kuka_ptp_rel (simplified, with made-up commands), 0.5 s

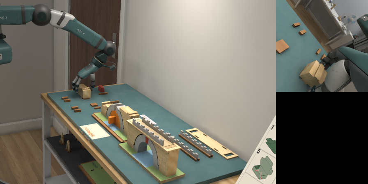R joints -78 79 44 96 164, 182 530 59, -17 0 -99, 0 -100 0, 61, tips 16 9 125, 21 84 125, 4 84 125. Torso joints 731. Base. Camera 1847 -206 732, -79 50 -35, 51 86 7

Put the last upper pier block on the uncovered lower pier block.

PTP_REL {A1 -0.04, A2 0.30, A3 -0.17, A4 -0.14, A5 0.03}
GRIP(44.4)
SET_thumb({thumb_x -0.9, thumb_y 4.3, thumb_z 0.0})
SET_index({index_x 0.0, index_y -7.6, index_z 0.0})
SET_middle({middle_x 0.0, middle_y -7.4, middle_z 0.3})
